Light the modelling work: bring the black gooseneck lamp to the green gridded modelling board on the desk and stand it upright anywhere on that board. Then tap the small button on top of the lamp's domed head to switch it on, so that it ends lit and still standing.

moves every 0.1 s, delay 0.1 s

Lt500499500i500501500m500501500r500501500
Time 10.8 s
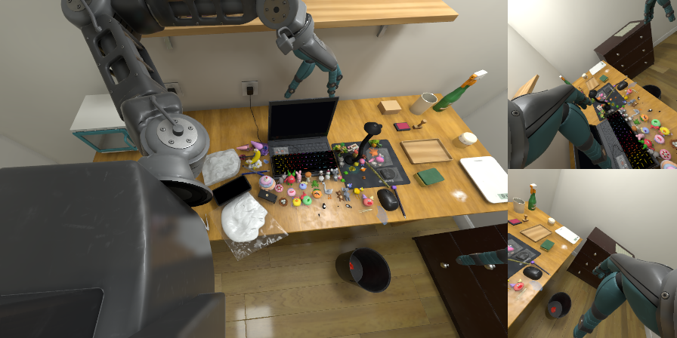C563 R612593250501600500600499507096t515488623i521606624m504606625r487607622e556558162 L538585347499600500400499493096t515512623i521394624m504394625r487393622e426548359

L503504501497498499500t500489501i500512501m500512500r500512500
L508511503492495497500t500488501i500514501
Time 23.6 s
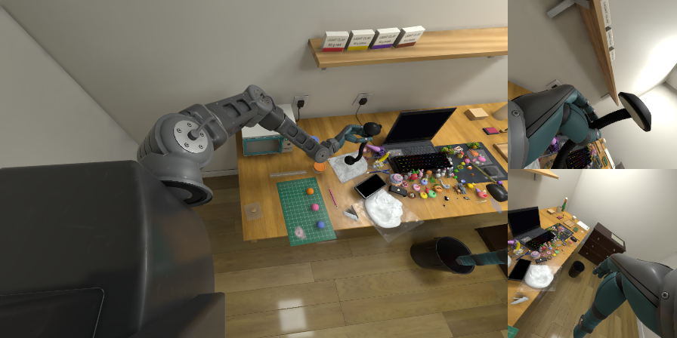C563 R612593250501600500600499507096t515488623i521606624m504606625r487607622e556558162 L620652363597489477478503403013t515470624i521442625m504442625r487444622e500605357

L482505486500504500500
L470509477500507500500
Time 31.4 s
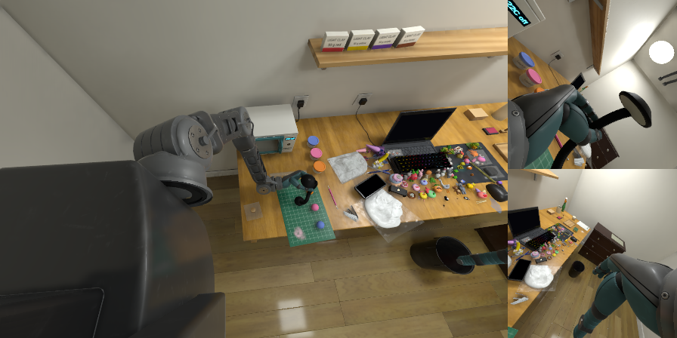C563 R612592250501600500600499507096t515488623i521606624m504606625r487607622e556558162 L566686322579483441442509419017t515472625i520440626m504441626r487443621e485620353

Lt500522500i500477500m500477500r500473500
Li500477499r500476500
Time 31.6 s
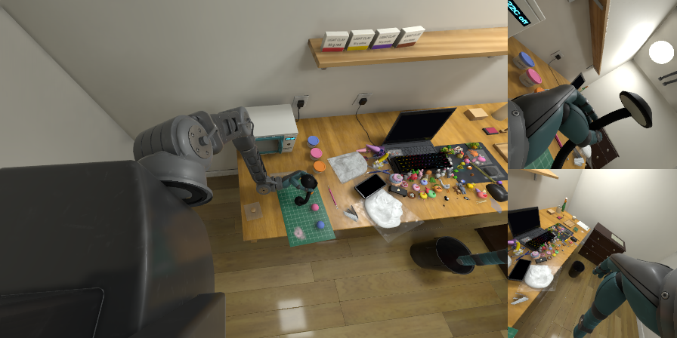C563 R612592250501600500600499507096t515488623i521606624m504606625r487607622e556558162 L566686322579483441442509419034t515480625i520430626m504431625r487433621e485620352

Li501486500m500485500r500484500
hold
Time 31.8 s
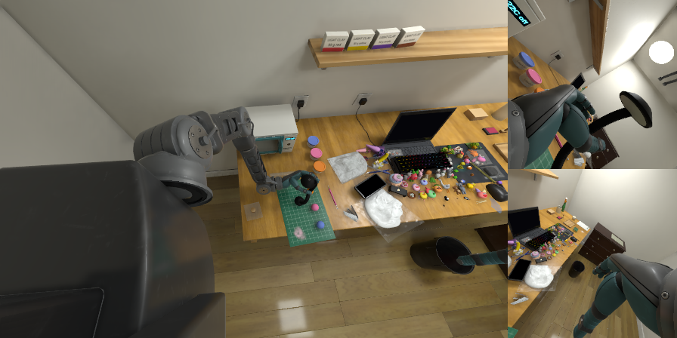C563 R612592250501600500600499507096t515488623i521606624m504606625r487607622e556558162 L566686322579483441442509419058t515491625i520417626m504419626r487418622e485620352

hold
hold
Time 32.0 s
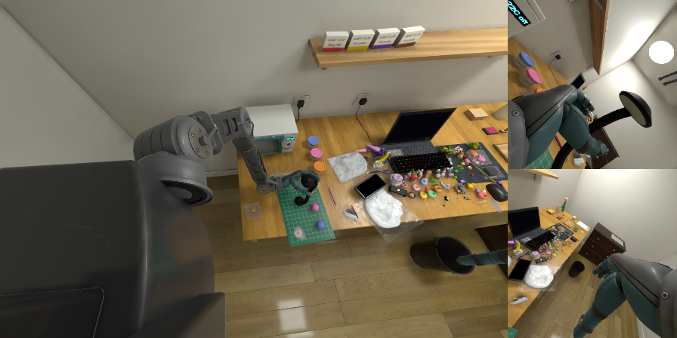C563 R612592250501600500600499507096t515488623i521606624m504606625r487607622e556558162 L566686322579483441442509419068t515495625i521412626m504412625r487412622e485620352

Lt500499500
hold
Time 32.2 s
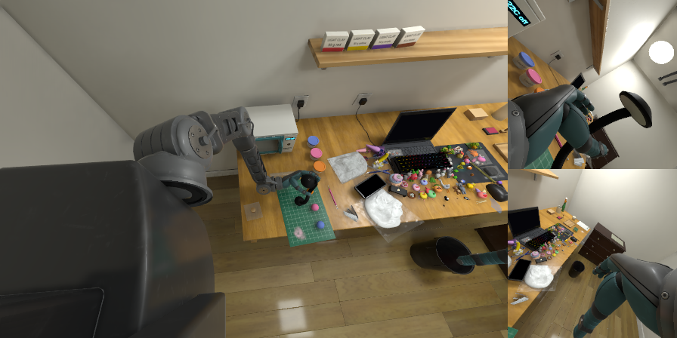C563 R612592250501600500600499507096t515488623i521606624m504606625r487607622e556558162 L566686322579483441442509419068t515495625i521412626m504412625r487412622e485620352

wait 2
L499500500
L493500505
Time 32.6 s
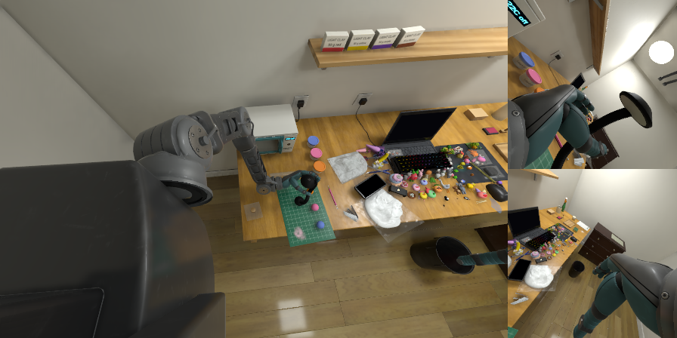C563 R612592250501600500600499507096t515488623i521606624m504606625r487607622e556558162 L566686322579483441442509419068t515494625i521412626m504412625r487412622e485620353

L484500512
L474497521505504506500
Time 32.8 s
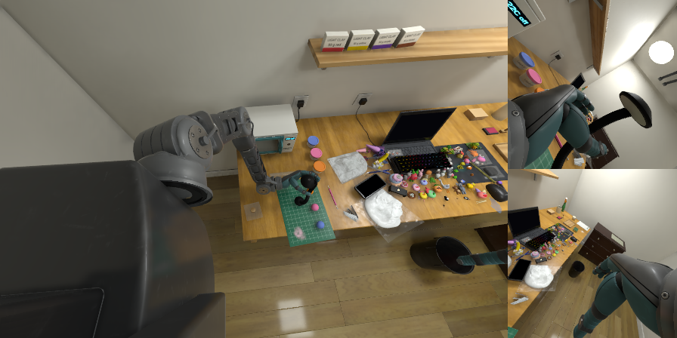C563 R612592250501600500600499507096t515488623i521606624m504606625r487607622e556558162 L565686322579483441442509419068t515494625i521412626m504412625r487412622e485620353

L467493526510510514500
L468488529514514519500
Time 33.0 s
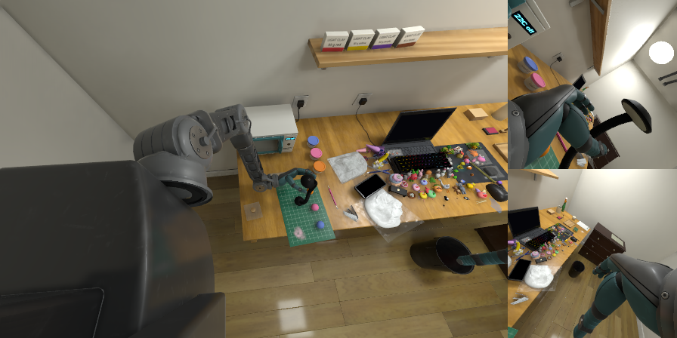C563 R612592250501600500600499507096t515488623i521606624m504606625r487607622e556558162 L558686327578490438439509421068t515494625i521412626m504412625r487412622e480612360

L473486525516515522500
L479483518517515522500
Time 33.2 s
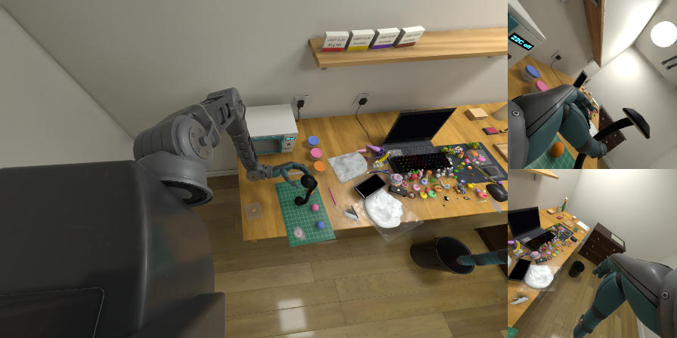C563 R612592250501600500600499507096t515488623i521606624m504606625r487607622e556558162 L553685331573502432432508427068t515494625i521412626m504412625r487412622e477606363

L483479515519515521500
L489471511521515519500
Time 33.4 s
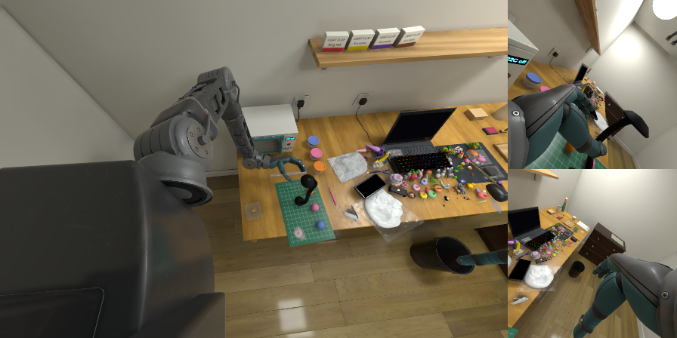C563 R612592250501600500600499507096t515488623i521606624m504606625r487607622e556558162 L548682335564521427424505435068t515494625i521412626m504412625r487412622e473593369

L495463506523514516500
L500456501525514514500
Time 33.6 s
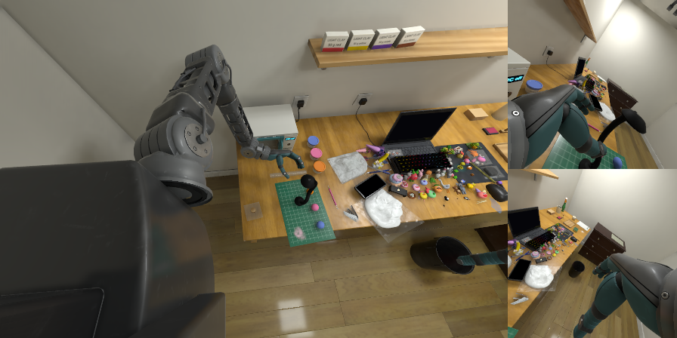C563 R612592250501600500600499507096t515488623i521606624m504606625r487607622e556558162 L545678337553540425417502444068t515494625i521412626m504412625r487412622e467581373

L502454499526514513500
L504455497526514513500
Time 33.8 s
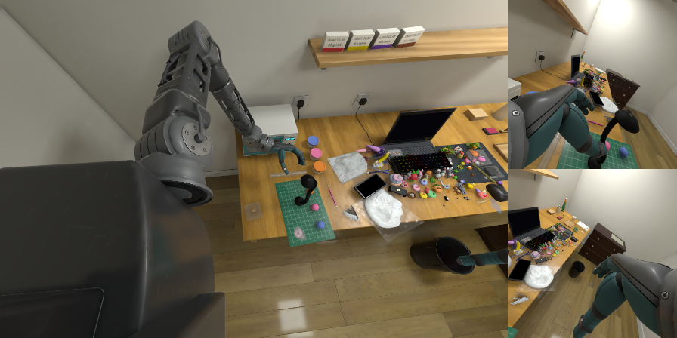C563 R612592250501600500600499507096t515488623i521606624m504606625r487607622e556558162 L545668337538561430411503455068t515494625i521412626m504412625r487412622e457563373

L505459495525514512500
L506471491522514509500
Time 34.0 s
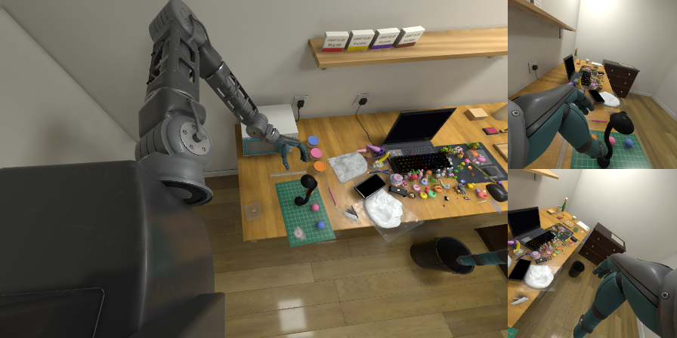C563 R612592250501600500600499507096t515488623i521606624m504606625r487607622e556558162 L545661337529572437408503462068t515494625i521412626m504412625r487412622e454559372

L506484488519513506500
L507492485516512504500
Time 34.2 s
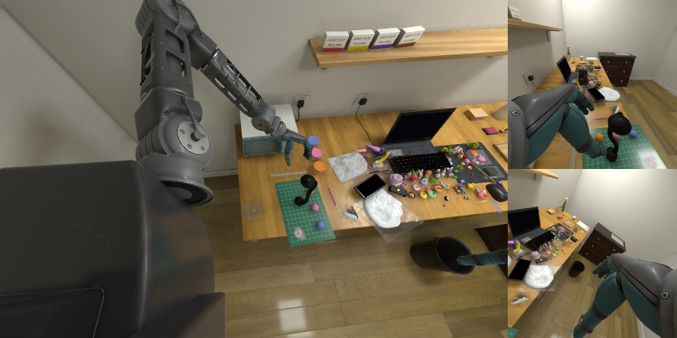C563 R612592250501600500600499507096t515488623i521606624m504606625r487607622e556558162 L546654336515585450404502474068t515494625i521412626m504412625r487412622e448556370

L510496481518514502500
L514500477521518502500
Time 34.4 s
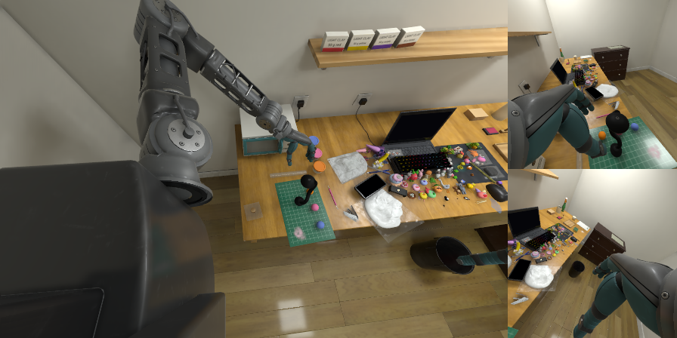C563 R612592250501600500600499507096t515488623i521606624m504606625r487607622e556558162 L547653333510591459402502482068t515494625i521412626m504412625r487412622e448560371

L517503473523520501500
L517505470523521501500
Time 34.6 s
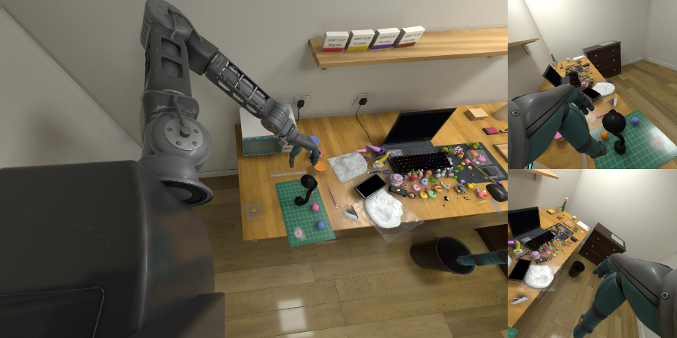C563 R612592250501600500600499507096t515488623i521606624m504606625r487607622e556558162 L549653330506595469400503492068t515494625i521412626m504412625r487412622e450561371

L513505474521519501500
L511503479516515501500
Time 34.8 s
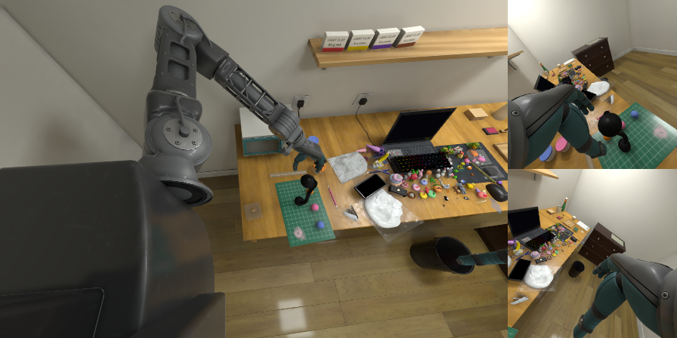C563 R612592250501600500600499507096t515488623i521606624m504606625r487607622e556558162 L553655324501599488401502511068t515494625i521412626m504412625r487412622e459567373

L506502488510509500500
hold
